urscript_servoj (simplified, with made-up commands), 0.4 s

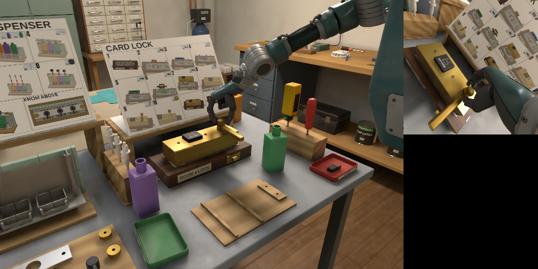R joints 97 26 -121 90 63 -34 55, 612 3 934, -1 1 -100, 87 49 0, 29, tips 15 26 124, 23 69 125, 6 70 125, -10 43 57, -22 41 51. Torso joints 751. Camera -85 472 1288, 78 -44 -44, -50 -87 -1
servoj([1.6864, 0.4585, -2.1088, 1.5785, 1.1065, -0.5920, 0.9599])
rq_move(179)
set_thumb([0.015, 0.026, 0.124])
set_index([0.023, 0.069, 0.125])
set_middle([0.006, 0.070, 0.125])
set_ring([-0.010, 0.043, 0.057])
set_little([-0.022, 0.041, 0.051])
set_torso([0.751])

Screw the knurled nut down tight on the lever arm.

servoj([1.6837, 0.4498, -2.1083, 1.5609, 1.1197, -0.5876, 0.9462])
rq_move(161)
set_thumb([0.015, 0.022, 0.124])
set_index([0.023, 0.071, 0.125])
set_middle([0.007, 0.072, 0.125])
set_ring([-0.010, 0.040, 0.065])
set_little([-0.021, 0.039, 0.056])
